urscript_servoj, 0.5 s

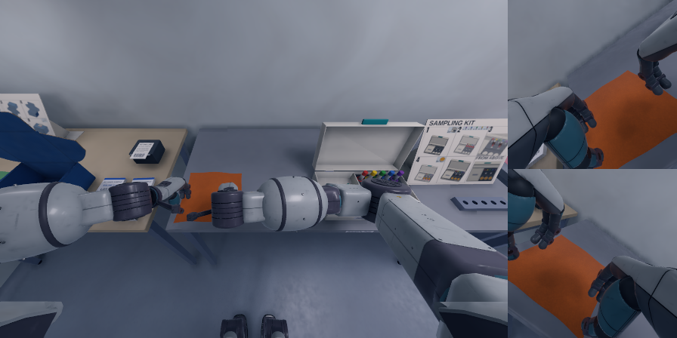R joints 64 24 -88 128 17 -102 89, 443 95 68, 0 0 -100, 100 8 0, 41, tips 21 27 153, 30 88 154, 6 89 154. L joints 69 78 -90 139 22 -62 77, 460 277 80, 1 0 -100, -100 5 -1, 41, tips 21 -27 153, 30 -89 154, 6 -89 154. Torso joints 546. Base. Head 0 50. Camera 135 1 670, 64 0 -77, 0 -100 0
servoj([1.1241, 0.4174, -1.5351, 2.2408, 0.2909, -1.7722, 1.5525]) # right
rq_move(168) # right
set_thumb([0.021, 0.027, 0.153]) # right
set_index([0.030, 0.088, 0.154]) # right
set_middle([0.006, 0.089, 0.154]) # right
servoj([1.2119, 1.3562, -1.5763, 2.4239, 0.3903, -1.0736, 1.3495]) # left
rq_move(167) # left
set_thumb([0.021, -0.027, 0.153]) # left
set_index([0.030, -0.089, 0.154]) # left
set_middle([0.006, -0.089, 0.154]) # left
set_torso([0.546])
set_base([0.000, 0.000, 0.0000])
set_head([-0.0003, 0.8732])

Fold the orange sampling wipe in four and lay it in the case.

servoj([1.0895, 0.4023, -1.5618, 2.1968, 0.2383, -1.7516, 1.5638]) # right
servoj([1.1312, 1.3690, -1.5965, 2.3790, 0.2793, -1.0311, 1.4283]) # left
set_thumb([0.021, -0.028, 0.153]) # left
set_index([0.030, -0.088, 0.154]) # left
set_head([-0.0016, 0.8731])
